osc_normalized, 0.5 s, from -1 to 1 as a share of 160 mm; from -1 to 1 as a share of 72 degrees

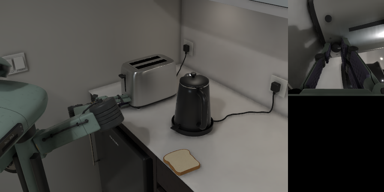R 712 -260 949, 71 -70 -9, -11 -24 96, 22. Camera -536 -665 1685, 85 21 -48, 22 -97 -3

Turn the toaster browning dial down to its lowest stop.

[-0.003, -0.002, 0.000, -0.120, 0.125, 0.013, 0.71]
